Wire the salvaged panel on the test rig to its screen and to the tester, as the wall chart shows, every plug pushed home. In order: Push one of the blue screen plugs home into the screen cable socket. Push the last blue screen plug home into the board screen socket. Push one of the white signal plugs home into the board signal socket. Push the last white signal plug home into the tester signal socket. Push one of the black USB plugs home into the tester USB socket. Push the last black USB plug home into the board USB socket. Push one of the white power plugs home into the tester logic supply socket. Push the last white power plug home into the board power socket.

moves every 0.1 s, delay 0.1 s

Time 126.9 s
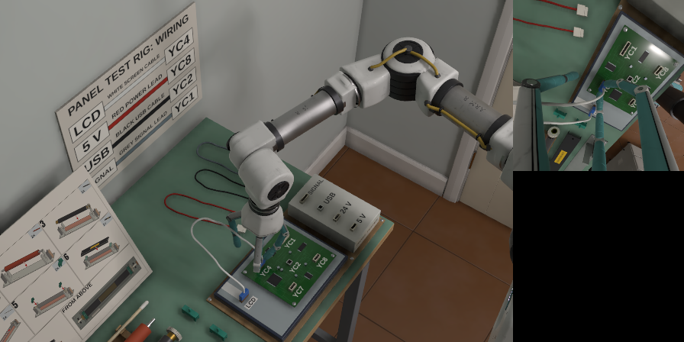C551 R496843465494600505578508438045t500449699i514512702m486511702e570756514

hold
hold
hold
hold
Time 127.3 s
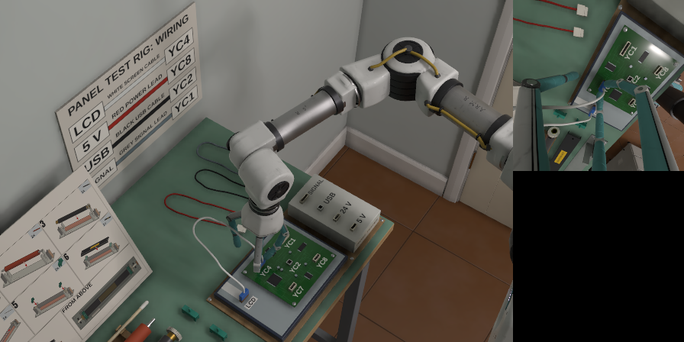C551 R496843465494600505578508438045t500449699i514512702m486511702e569756514

hold
hold
R502502498
R501501498
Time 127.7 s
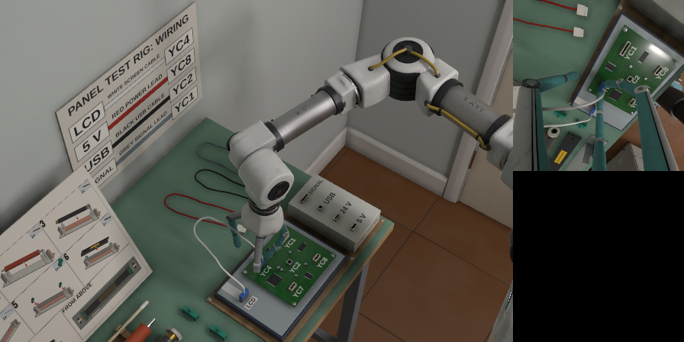C551 R496843465494600505578508438046t500449699i514512702m486511702e569756514

R501500499
hold
R501500498
hold
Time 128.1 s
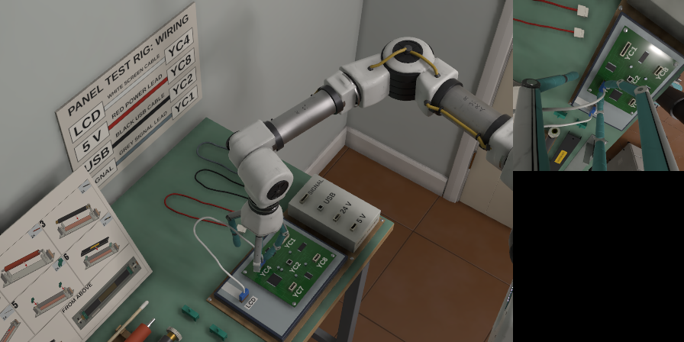C551 R496843466495600505578508438047t500449699i513514703m486513703e570755514

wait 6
R500500499
R499500499
R498500500
R498500500
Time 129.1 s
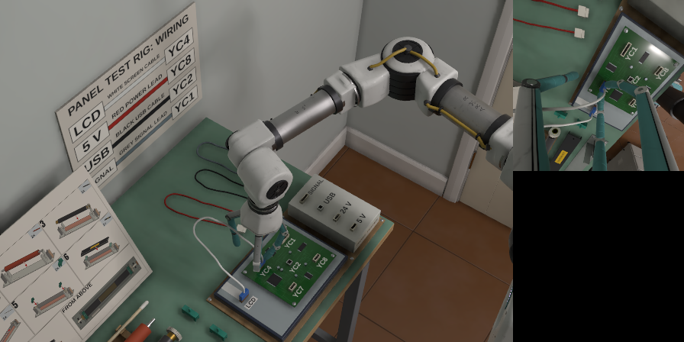C551 R495842466495600505578508438048t500449699i513515703m486514703e569755514

hold
hold
hold
hold
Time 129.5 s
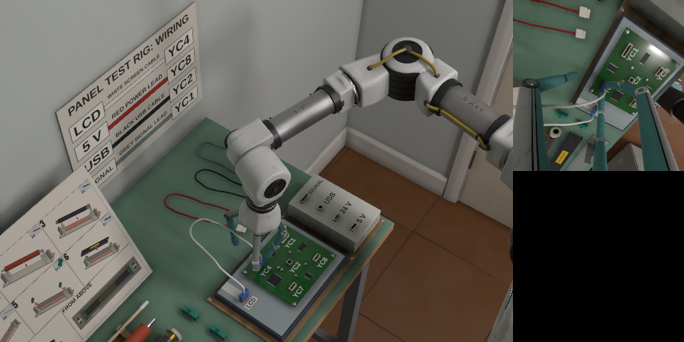C551 R495842466495600505578507438049t500449699i513516703m486516703e569755514

hold
hold
hold
hold
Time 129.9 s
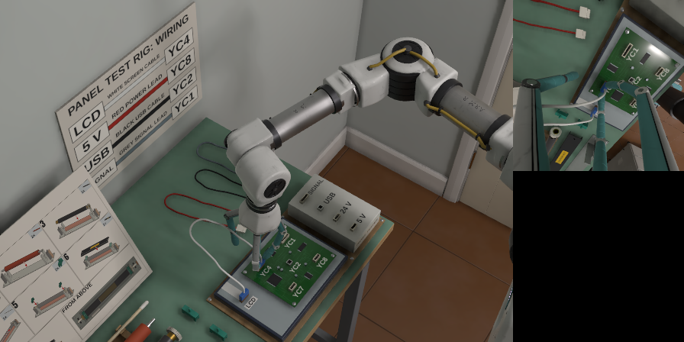C551 R495842466495600505579507438049t500449699i513516703m486516703e569755514

hold
R499501499
R498501500
hold
R499502500
hold
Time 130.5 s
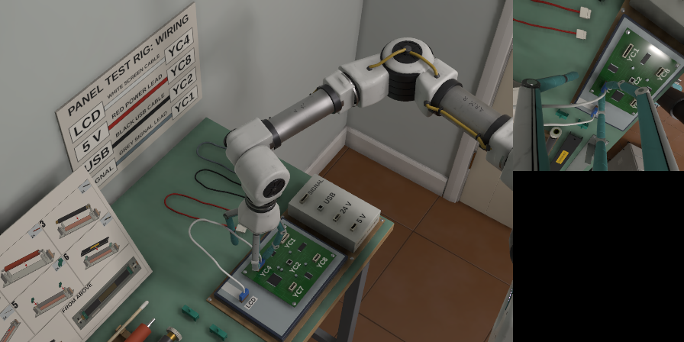C551 R494842467495600505579507439050t500449699i513517703m486517703e569755514

hold
hold
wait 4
Ri503502500m497502500
Ri505503500m495503500
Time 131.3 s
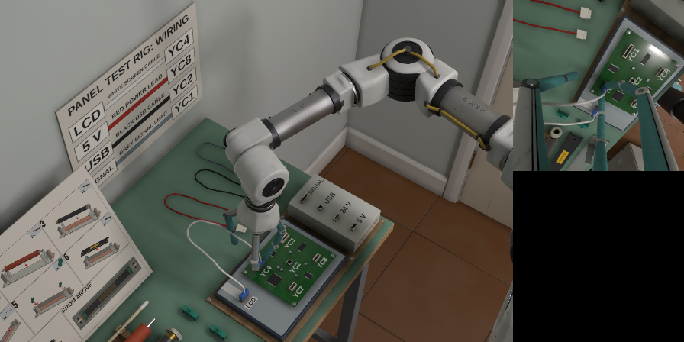C551 R494842467495600505579507439051t500449699i513517703m486517703e569756514

Ri506504500m494504500
Ri507504501m493504501
Ri502501501
Ri500496499m500497499
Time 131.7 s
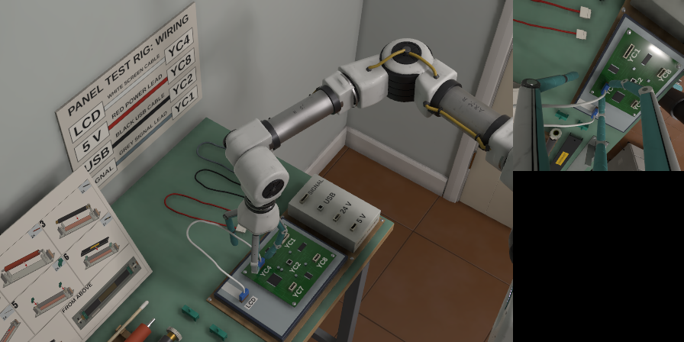C551 R494843467495600505579507439060t500449699i520521703m479521703e569756514

Ri500493498m501494498
Ri501493497m501493497
Rm499495498
Ri501498498
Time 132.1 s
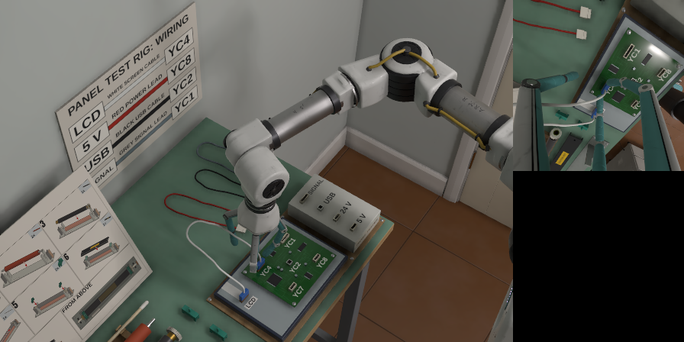C551 R494843467495600505579507439054t500449699i520513700m480513700e569756514

Ri501499499m499499499
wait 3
R501495498
R502489497
R504479496
R506469495
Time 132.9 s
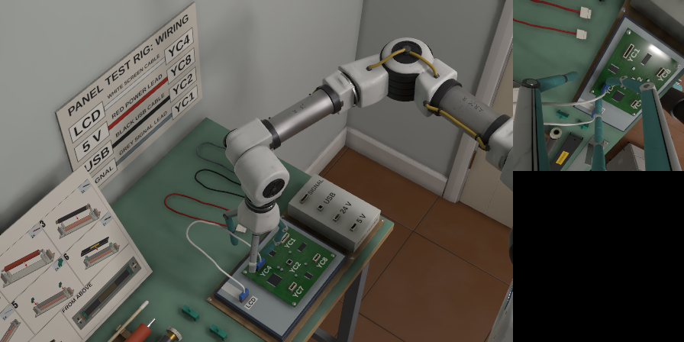C551 R494842467495600505579507438054t500449699i521512700m479512699e569755514

R509460496
R513455500500500501500
R516462515502500504500
R520473532505500507500e537482523
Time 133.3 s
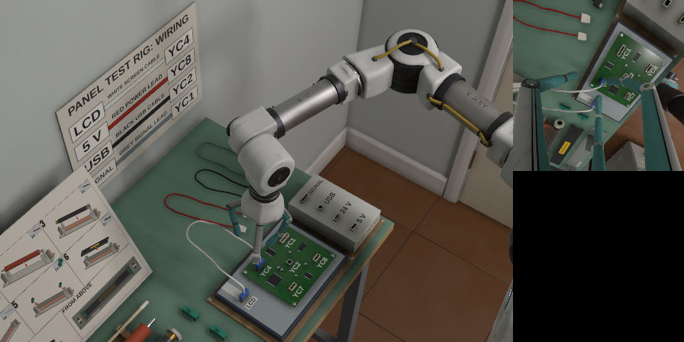C551 R497830466494600505578508438054t500449699i521512700m479512699e573749517

R522485548507500509500
R523492557509500511500
R524495561509500511500
R523496563509500512500
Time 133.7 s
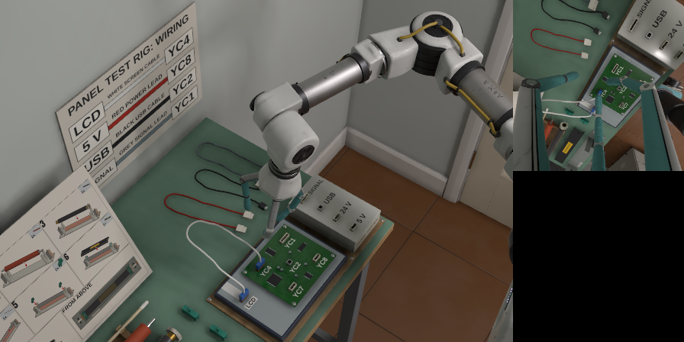C551 R503825481484598513577520440054t500449699i521512700m479512699e589745525

R524497563509500512500
R523497561509500512500
R520497553508500510500e557504514
R516497542506500508500e545501509
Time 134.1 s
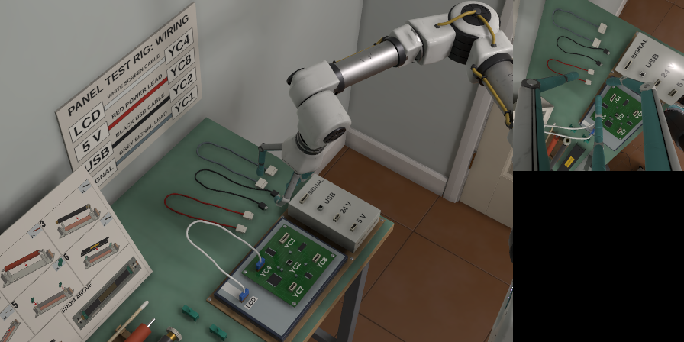C551 R510824502472593522573536442054t500449699i521512700m479512699e609747531

R510498525504500505500e528500505
R505498512e515502503
hold
hold
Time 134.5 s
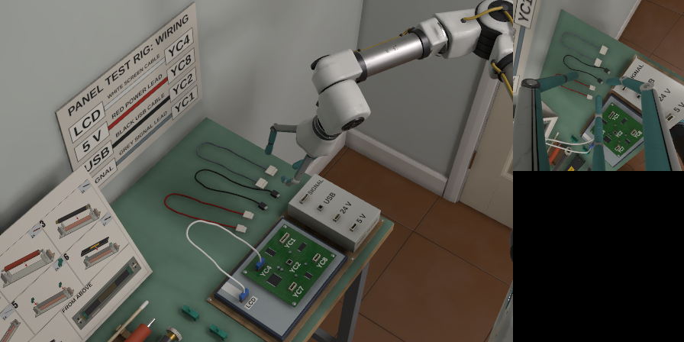C551 R513823511466591526571542444054t500449699i521512700m479512699e615747532

R500499499
hold
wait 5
R494502507499499497500
R487507518497498494500
